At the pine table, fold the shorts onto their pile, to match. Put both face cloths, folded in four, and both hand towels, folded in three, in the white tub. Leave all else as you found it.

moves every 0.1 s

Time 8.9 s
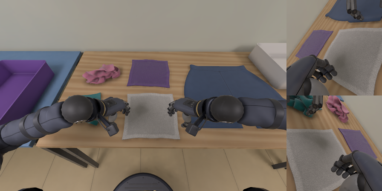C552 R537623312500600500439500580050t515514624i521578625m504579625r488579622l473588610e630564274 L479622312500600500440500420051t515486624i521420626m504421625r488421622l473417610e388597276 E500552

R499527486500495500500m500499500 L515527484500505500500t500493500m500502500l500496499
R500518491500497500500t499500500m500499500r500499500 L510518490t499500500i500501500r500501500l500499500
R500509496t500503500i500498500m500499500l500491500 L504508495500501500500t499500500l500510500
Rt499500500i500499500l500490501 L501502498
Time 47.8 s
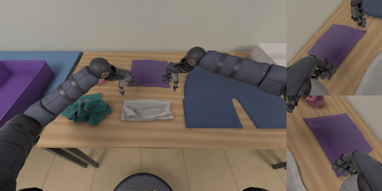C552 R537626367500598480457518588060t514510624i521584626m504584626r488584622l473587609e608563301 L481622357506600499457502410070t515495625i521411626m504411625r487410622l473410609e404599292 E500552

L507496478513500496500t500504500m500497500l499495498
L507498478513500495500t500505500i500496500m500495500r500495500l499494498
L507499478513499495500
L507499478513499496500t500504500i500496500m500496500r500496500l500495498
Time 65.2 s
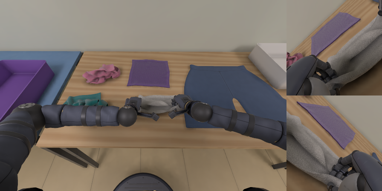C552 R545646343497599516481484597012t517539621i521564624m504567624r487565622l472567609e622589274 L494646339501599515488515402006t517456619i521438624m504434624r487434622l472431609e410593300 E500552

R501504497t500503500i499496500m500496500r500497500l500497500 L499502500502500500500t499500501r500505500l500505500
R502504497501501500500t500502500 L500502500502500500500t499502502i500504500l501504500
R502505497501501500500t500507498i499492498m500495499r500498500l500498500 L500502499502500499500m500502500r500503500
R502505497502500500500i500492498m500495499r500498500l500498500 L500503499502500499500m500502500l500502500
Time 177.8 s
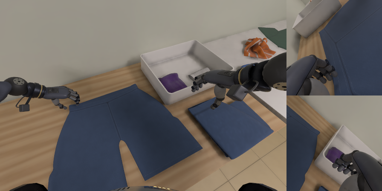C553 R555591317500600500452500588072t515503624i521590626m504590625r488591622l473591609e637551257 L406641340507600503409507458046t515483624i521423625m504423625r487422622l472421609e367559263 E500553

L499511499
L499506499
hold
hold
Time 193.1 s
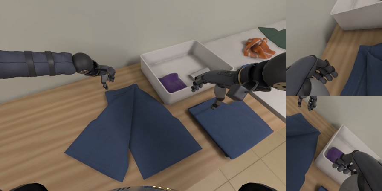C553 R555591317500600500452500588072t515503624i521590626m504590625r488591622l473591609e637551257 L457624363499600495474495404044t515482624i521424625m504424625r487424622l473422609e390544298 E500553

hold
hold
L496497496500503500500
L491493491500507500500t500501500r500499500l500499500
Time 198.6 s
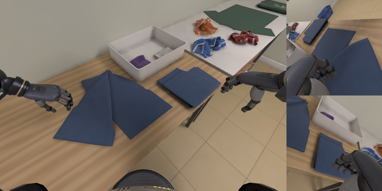C553 R581590314500600500462500593072t515503624i521590626m504590625r488591622l473591609e640552230 L413617320504600501402504481045t515483624i521424625m504423625r487423622l473421609e363552246 E500553

R520498497500502500500 L484514481500516499500
R520498497500503500500 L484516482500516499500
R519499497500503500500 L485518482500515499500
R519499498500503500500e499503488 L485522483500515499500
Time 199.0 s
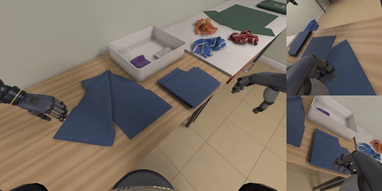C553 R590589313500600500466499594072t515503624i521590626m504590625r488591622l473591609e639552222 L406625311506600500400506504045t515483624i521424625m504423625r487423622l473421609e363553244 E500553

R518499498500503499500e499503489 L486530484500514499500
R516499497500503499500e499502490 L488536485500513500500
R513499498500503500500e499501492 L490531488499510500500
R509499498 L494522492500507500500
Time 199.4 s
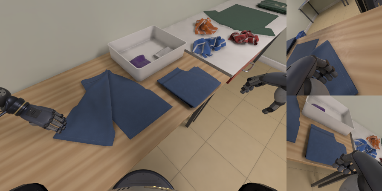C553 R596588312500600500469500595072t515503624i521590626m504590625r488591622l473591609e638552218 L402637306506600499402506520045t515483624i521424625m504423625r487423622l473421609e363554247 E500553

R504500499500501500500 L497512496500504500500
hold
R500500500 L500500500
hold
L500500500
L501502500
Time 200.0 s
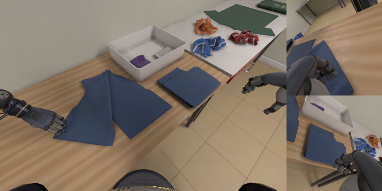C553 R597588312500600500470500595072t515503624i521590626m504590625r488591622l473591609e638552217 L401640305506600498403506524045t515483624i521424625m504423625r487423622l473421609e363555249 E500553

L502505500
L503508500
L503509500
L503508500
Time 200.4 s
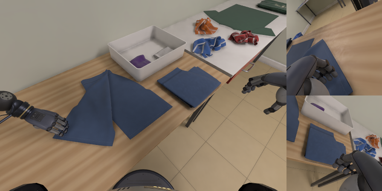C553 R597588312500600500470500595072t515503624i521590626m504590625r488591622l473591609e638552217 L402643305506600498403506524045t515483624i521424625m504423625r487423622l473421609e363555251 E500553

L502506500
hold
L501500500
hold
hold
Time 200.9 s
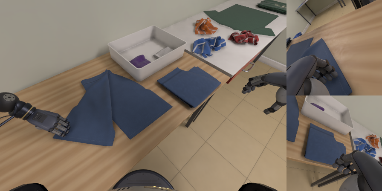C553 R597588312500600500470500595072t515503624i521590626m504590625r488591622l473591609e638552217 L403644305506600498403506524045t515483624i521424625m504423625r487423622l473421609e364555251 E500553

hold
L500501500
L500502500
hold
L500501500
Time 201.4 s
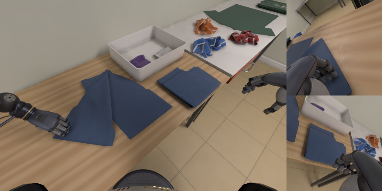C553 R597588312500600500470500595072t515503624i521590626m504590625r488591622l473591609e638552217 L403645305506600498403506524045t515483624i521424625m504423625r487423622l473421609e364555252 E500553

L500501500
L500502500
hold
L500502500
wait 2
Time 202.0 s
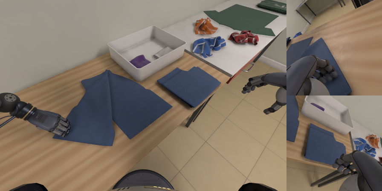C553 R597588312500600500470500595072t515503624i521590626m504590625r488591622l473591609e638552217 L403645305506600499403506524045t516483624i521424625m504423625r487423622l473421609e364555252 E500553

L500503500
Lr500502500l500502500
Lt500495499i500502500m500502499r500506500l500506500
L500502499500500499500t500489499i500505500m500503500l500505500
Lt501481497i500509499m500505499
Lt502474494i500513498m500507499r500502500l500502500
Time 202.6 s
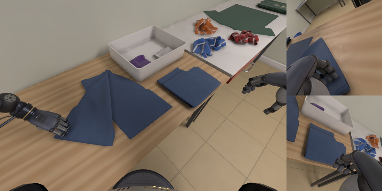C553 R597588312500600500470500595072t515503624i521590626m504590625r488591622l473591609e638552217 L403645305506600499403506524032t516474623i521429625m504426625r487429622l472426609e364555252 E500553

L501502499499500498500t502479494i500512497m500508498r500504500l500504500
Lt501490497i500508498m500507499r500505500l500506500
L500502500500500499500t499501501i500503500m500504500r500506500l500506500
Lt499506503i500500501m500502501r500505500l500505500
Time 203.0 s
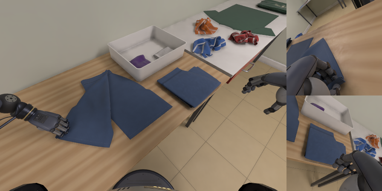C553 R597588312500600500470500595072t515503624i521590626m504590625r488591622l473591609e638552217 L403646305508600498403508524006t517457619i521439623m504435623r487434622l472432609e364556253 E500553

R500500500 L500501500500500499500t499507503i500499501r500504500l500504500
L500502500i500499501r500503500l500503500
L500502500500500499500t499503502m500501501r500503500l500503500
L499503500500500499500t499502501
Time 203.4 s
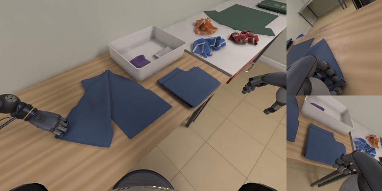C553 R597588312500600500470500595072t515503624i521590626m504590625r488591622l473591609e638552217 L404646305510600498403510524010t516462622i521439624m504436624r487438622l472437609e364556253 E500553

L499503500499500499500t500498500i500501500m500502500
L500503500499500499500t500496499i500503500m500503500r500501500l500501500
L500503500500500498500t500491497i500505499m500504499r500501500
L499502500500500498500t501489496i500507498m500504499r500502500l500502500
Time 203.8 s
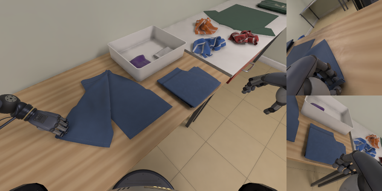C553 R597588312500600500470500595072t515503624i521590626m504590625r488591622l473591609e638552217 L404646305512599497404512523005t516459621i521441624m504438624r487440622l472438609e364556253 E500553

L499502500499500498500t501488496i500508498m500505499r500502500
L499503500499500498500t502487494i499509497m500505499
Lt502484493i499511497m500505499r500502500l500502500
L499503500500500499500t502483492i499512496m500505498r500502500
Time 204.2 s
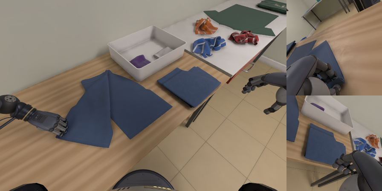C553 R597588312500600500470500595072t515503624i521590626m504590625r488591622l473591609e637552217 L404646305515599497404515523000t516456621i521442624m504442624r487442622l472440609e364556254 E500553

Lt502482491m501505498l500502500
Lt503481491i499514495m501506498r500502500l500502500
hold
Lt503480491
Lt503480490r500501500l501501500
Li500515495m500506498
L499503500r500501500
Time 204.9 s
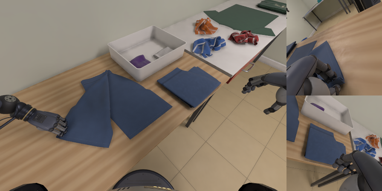C553 R597588312500600500470500595072t515503624i521590626m504590625r488591622l473591609e637552217 L404646305516599496404516523000t516456621i520442625m504443624r487445622l473444609e364556254 E500553

Lt503479490l500501500
L499503500i500515494m500507497r500502500
Ll500501500
Lt502478489i499516494
L500497500t502478489l500501500
L500492500500499501500
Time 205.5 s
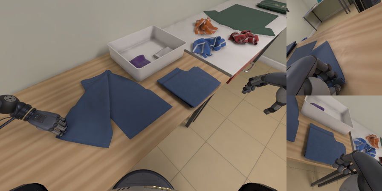C553 R597588312500600500470500595072t515503624i521590626m504590625r488591622l473591609e638552217 L404645305515599496404516523000t516456622i521442625m504444624r487447622l473445609e364556254 E500553

L501485501500498502500
L503477502500498502500m501507498r500501500
L505472503501498502500
L505471503501498502500
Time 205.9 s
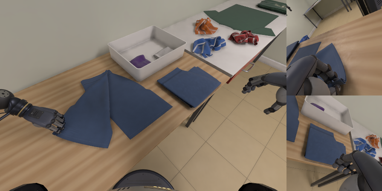C553 R597588312500600500470500595072t515503624i521590626m504590625r488591622l473591609e638552217 L405636306513599498403513520000t516456622i521442625m504444625r487447622l473445609e363555249 E500553

L506472503500497502500t503477489i499517494l500501500
L508473504500496503500
L510474504500496503500r500501500
L511474504500496502500t503476488i499518493m501508496l500501500
